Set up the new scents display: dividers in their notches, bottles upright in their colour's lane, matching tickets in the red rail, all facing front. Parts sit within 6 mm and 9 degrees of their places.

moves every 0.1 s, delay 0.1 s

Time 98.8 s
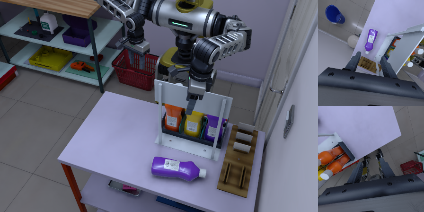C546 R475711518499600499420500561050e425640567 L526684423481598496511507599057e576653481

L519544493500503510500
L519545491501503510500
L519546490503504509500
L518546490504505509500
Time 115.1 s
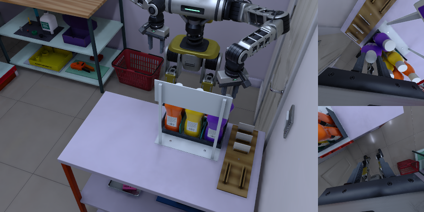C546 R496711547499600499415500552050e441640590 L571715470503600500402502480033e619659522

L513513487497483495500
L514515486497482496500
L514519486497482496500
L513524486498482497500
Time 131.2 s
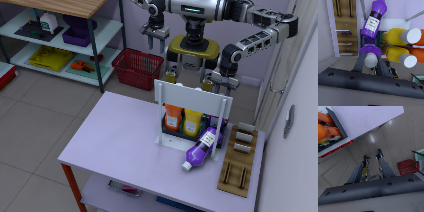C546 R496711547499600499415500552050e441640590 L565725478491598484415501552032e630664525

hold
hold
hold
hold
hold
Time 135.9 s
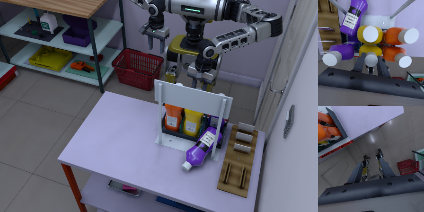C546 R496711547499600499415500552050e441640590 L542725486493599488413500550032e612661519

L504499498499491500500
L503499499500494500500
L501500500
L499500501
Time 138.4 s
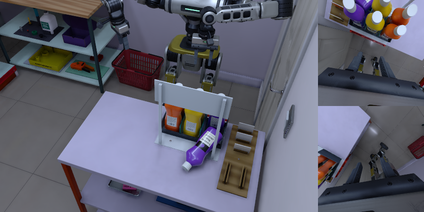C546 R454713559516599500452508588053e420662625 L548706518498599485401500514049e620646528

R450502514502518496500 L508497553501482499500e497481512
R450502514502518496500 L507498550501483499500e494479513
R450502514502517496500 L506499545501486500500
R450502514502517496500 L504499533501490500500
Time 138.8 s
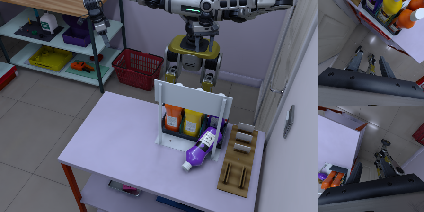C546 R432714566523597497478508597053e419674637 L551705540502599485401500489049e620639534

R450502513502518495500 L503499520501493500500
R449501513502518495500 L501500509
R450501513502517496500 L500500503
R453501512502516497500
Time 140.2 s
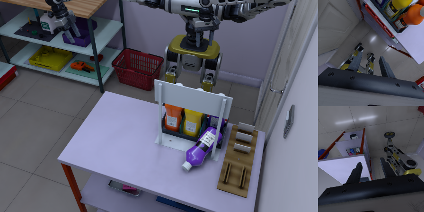C546 R394716577532594489526503596053e419678639 L552705548503599486402500481049e618635536

hold
hold
hold
B503500496
B512500484
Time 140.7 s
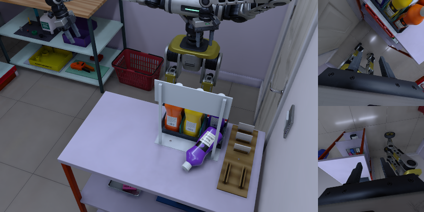C546 R393716577532594489526503596053e419678639 L552705548503599486402500481049e618635536

R499500499 B524499467
R498501499 L498501498 B536498452
B545498441
B549498435
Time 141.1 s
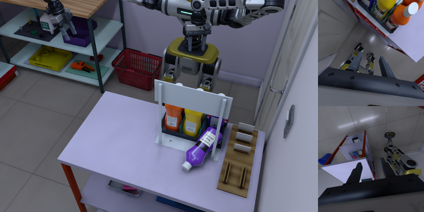C546 R385716583531594485537503593053e418678642 L540705537501599486400500492049e607635521

R500500500 B549497434
R500500501 B546497438
B539498447
B529499461
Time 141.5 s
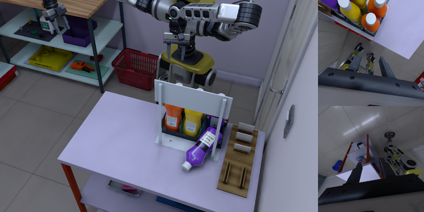C546 R372716598527594479556503583053e416678649 L512705520498599486401500513049e572635487

R501499500 B517499477
B505499493
R501500499 B499500505
B498500514
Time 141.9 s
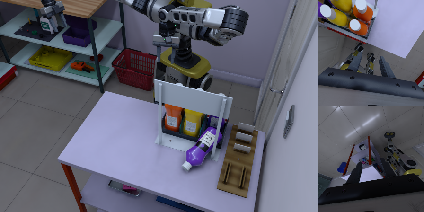C546 R369716601526594478559503581053e416678650 L507705517498599486401500517049e564635482

L501500499 B500500521
B500500527
B501500533
R501499500 L501500500 B501500540
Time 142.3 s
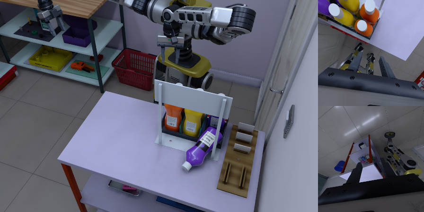C546 R369716589528594480553503585053e412677643 L512705516499599486401500510049e571635485

B500500547
B500500552
R500500499 B500500558
B500500563
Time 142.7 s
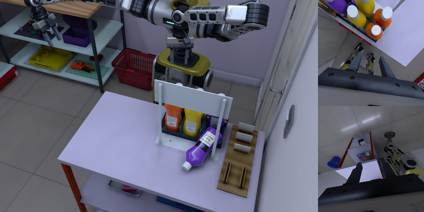C546 R370716565530594484540503592053e405677626 L523705514501599486400500495049e585635491

B500500567
B500500571
B500500575
B500500578
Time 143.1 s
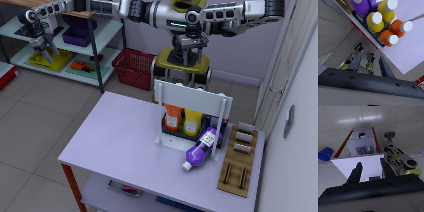C546 R378716532533594491520503598053e399677600 L538705514503599487403500474049e602635504

L501500500 B500500580
B500500582
B500500582
B500500583
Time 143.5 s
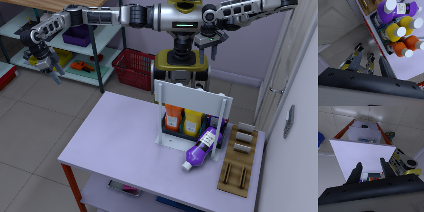C546 R395716496534594499495502600053e400677567 L555705519507599488413500451049e620635525

B500500582
B500500581
B500500580
B500500578
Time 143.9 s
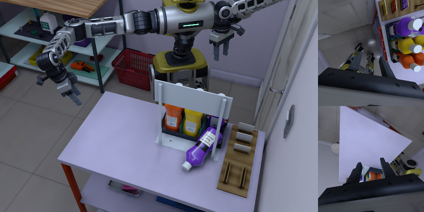C546 R422716465533594508470502595053e408677535 L571705527509599490428500431049e632635549

B500500575
B500500571
B500500567
B500500563
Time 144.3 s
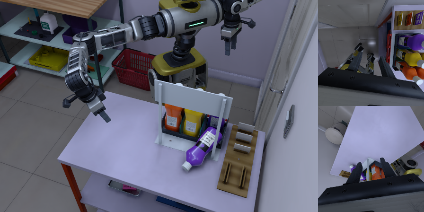C546 R452716444531594515449502586053e423677509 L583705538511599492445500416049e637635574

B500500558
B500500552
B500500546
R499500500 B500500540
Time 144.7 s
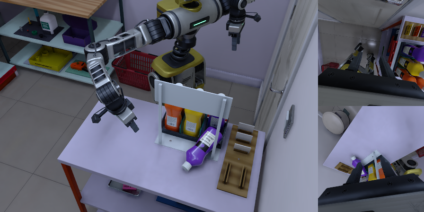C546 R477716433527594520435502576053e438677491 L590705548513599494460500408049e638635594

L499500499 B500500533
B500500526
R499500500 B500500520
B500500513
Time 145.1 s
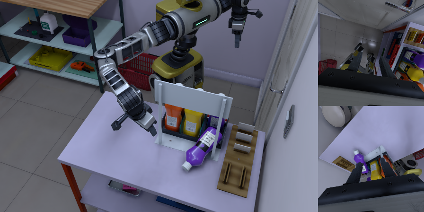C546 R491716428525594523428503570053e448677481 L593705553513599496469500405049e636635605

R499500501
hold
R499500500
hold
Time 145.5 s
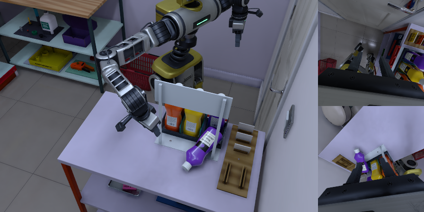C546 R493716428525594523427503569053e450678480 L593705554513599496471500404049e635635607

hold
hold
R500504500e500503500 L500503500e500503500
R500510500e500510500 L500510500e500510500
R500517500e500517500 L500517500e500517500
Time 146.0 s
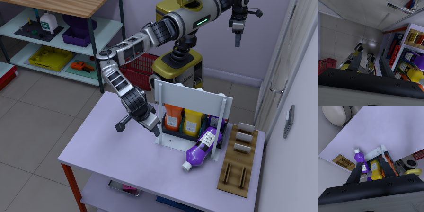C546 R493717428525594523427503569053e450678480 L593705554513599496471500404049e635635607

R500523500e500521500 L500523500e500521499
R500526500e499522500 L500526500e501522498
R500523500e500521500 L500523500e501521499
R500519500e500520500 L500519500e500520500
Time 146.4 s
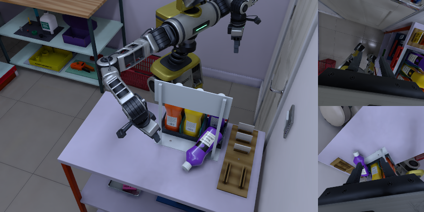C546 R493728428525594523427503569053e450689480 L593716554513599496471500404049e636646606

R500519500e500520500 L500520500e500520500
R500520500e500520500 L500520500e500520500
R500520500e500520500 L500520500e500520500
R500520500e500520500 L500519500e500520500
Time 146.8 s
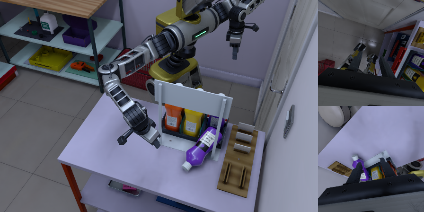C546 R493735428525594523427503569053e450696480 L593724554513599496471500404049e636653606

R500519500e500519500 L500519500e500520500
R500517500e500519500 L500517500e499519501
R500511500e501517499 L500512500e499517503
hold
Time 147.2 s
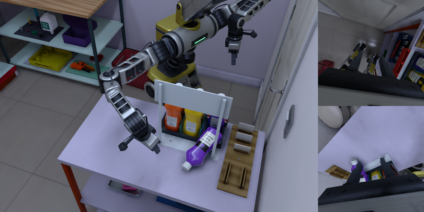C546 R493744428525594523427503569053e450704480 L593733554513599496471500404049e636661606

hold
hold
hold
hold
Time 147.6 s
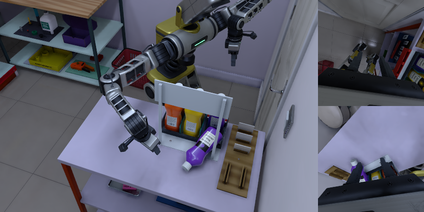C546 R493744428525594523427503569053e450706480 L593733554513599496471500404049e635664607

R507502499
R516502497
R530503494500499500500
R541505492
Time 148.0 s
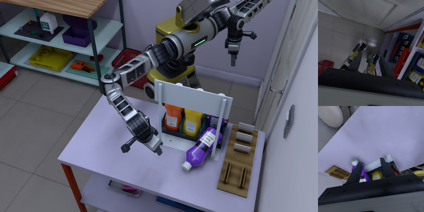C546 R497745427525594523427503569053e452705479 L593734554513599496471500404049e635664607

R547508492
R548511492500499500500
R544517494
R538522496
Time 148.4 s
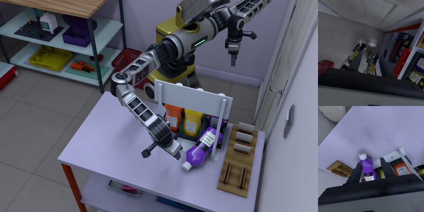C546 R516748424525594524426502568053e464699472 L593734554513599496471500404049e635664607

R524522499
R511519501
R503512502
R501505501
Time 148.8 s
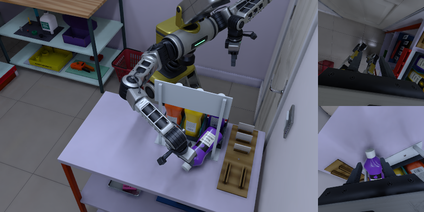C546 R527757423524594524426502567053e472700468 L593734554513599496471500404049e635664607

hold
hold
hold
Re499507499
hold
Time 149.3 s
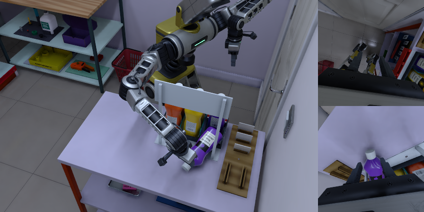C546 R528759423525594524426503568053e472700468 L593734554513599496471500404049e636664607

Re498512499
hold
Re499511499
Re499513499
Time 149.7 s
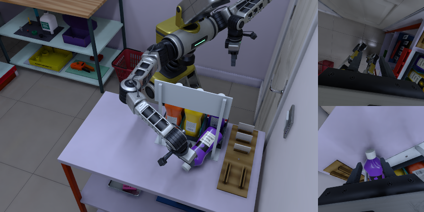C546 R528759423525594524426502568053e471705468 L593734554513599496471500404049e636663607

hold
Re500508499
R500500500
hold
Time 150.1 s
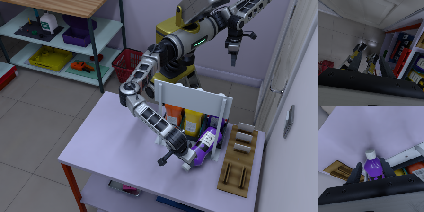C546 R528759423525594523426503567053e471709468 L593734554513599496471500404049e635664607

hold
hold
R501506500500499500500
R501513501
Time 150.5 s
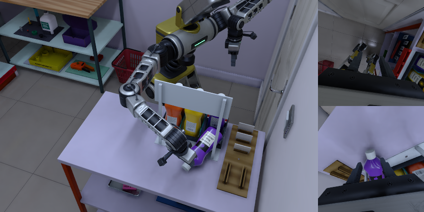C546 R528760423525594524426503567053e471710468 L593734554513599496471500404049e635664607

R502521502
R503526503
R503524503
R503518503
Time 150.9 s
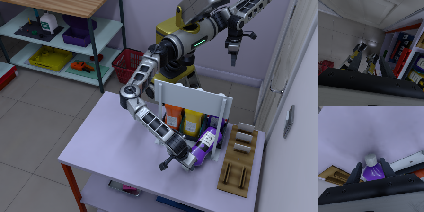C546 R529769424524594524426502567053e471712468 L593734554513599496471500404049e635664607

R502512502
R502509501
hold
hold
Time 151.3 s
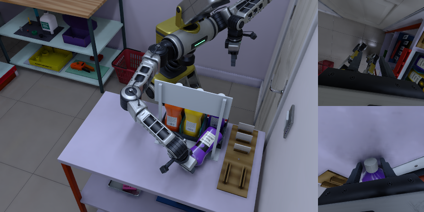C546 R530774425524594524426502567053e471714468 L593734554513599496471500404049e635664607

R499500500500500500480
hold
hold
R500500500500500500497
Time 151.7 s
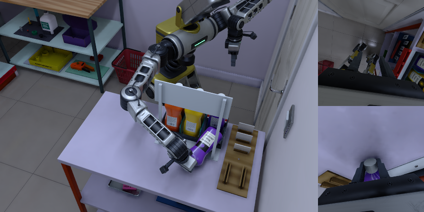C546 R529774425524594524426503567033e471714468 L593734554513599496471500404049e635664607

hold
hold
R500500500500500500496
R500500500500500500509
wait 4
R499494499
R497487496500499500500
R494480493
R491478491
R488478488
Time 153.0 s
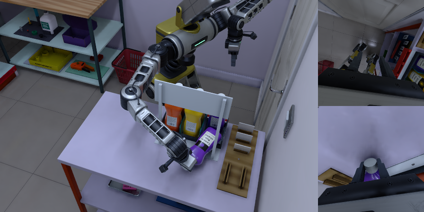C546 R528769424524594524425502566034e471713468 L594734554513599496471500404049e635664607

R487478485
R486477485500500500500
R485477487499502500500
R483476494499505501500
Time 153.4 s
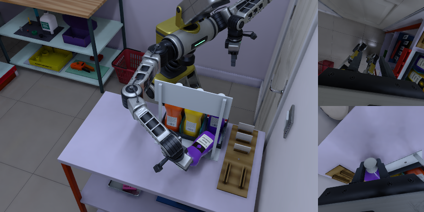C546 R523760418524594524425502566033e473710467 L594734554513599496471500404049e635664607

R480474502499509501500
R478473509500513501500
R478473514500516501500
R481472518499518502500
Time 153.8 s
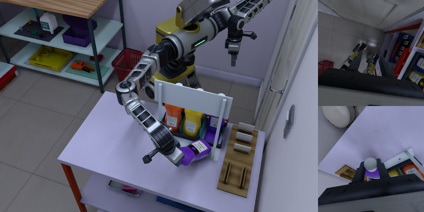C546 R514749418525595519434502575033e466707470 L593734554513599496471500404049e635664607

R484473520498519503500
R488472519498518504500
R491471517499517506500
R494474514499516507500
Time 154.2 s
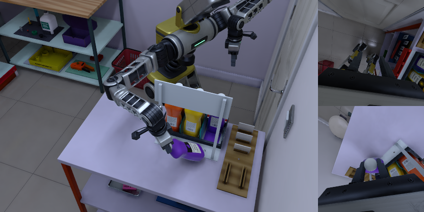C546 R507738426524597508458503591033e454707477 L593734554513599496471500404049e635664607

R497480511498514508500
R499487507499510506500
R500492504500506504500
hold
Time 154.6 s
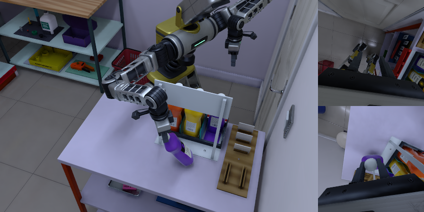C546 R505729431513599502478501598033e454706477 L593734554513599496471500404049e635664607

hold
R500498500
R500498500500500499490
hold
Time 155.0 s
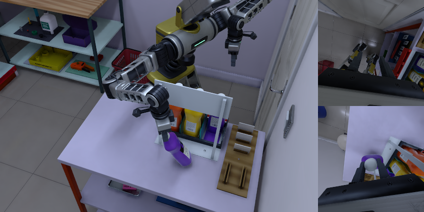C546 R505728431512599502479500598033e454706477 L593734554513599496471500404049e635664607

hold
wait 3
R500497500 L500498500
R500491500e499492500 L500493500e500492500
R501483500e499484501 L500486500e500484499
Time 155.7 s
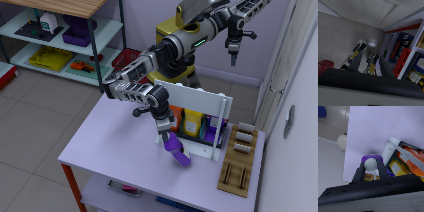C546 R505728431512599502479500598033e454706477 L593733554513599496471500404049e635664607

R501476501e500479500 L500479501e500479500
R500473501e501478499 L500475501e500478502
R500473501e501478499 L500475500e500478502
R500474501e500478500 L500477501e500479501
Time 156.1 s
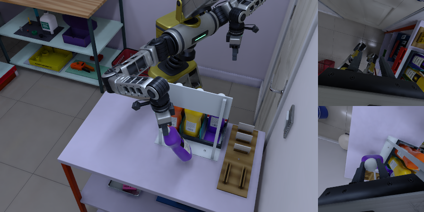C546 R505718431512599502479500598033e455698477 L593723554513599496471500404049e635655607

R500477500500500498500e500479500 L500479501e500479500
R501478500e500479500 L500480500e500479500
R500478501e500479500 L500480500e500480499
R500478501e500479500 L500481501e500480499
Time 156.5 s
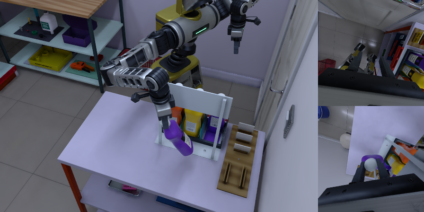C546 R505709431512599502479501598033e455688477 L593714554513599496471500404049e635646608

R500478501e500479500 L500480501e500479500
R500480501e500479500 L500482501e500480499
R500485500e498481501 L500487500e501482497
hold
